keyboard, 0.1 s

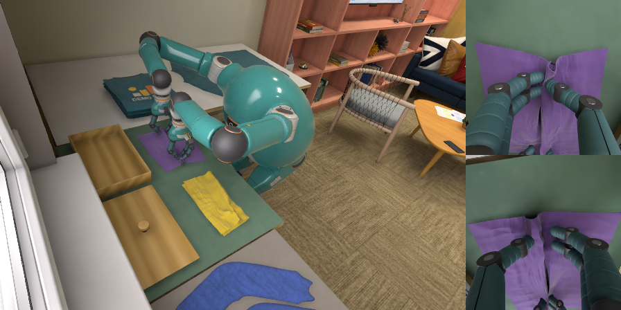R -195 702 960, 2 100 1, 85 -2 53, 21, tips 0 -20 145, 12 18 147, -12 19 147. L -104 708 818, 1 100 1, -85 2 -53, 1, tips 0 11 145, 12 -7 145, -12 -8 146. Base. Camera 724, 9 64 77, 99 -14 0

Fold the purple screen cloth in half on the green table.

R> f2 L> z2
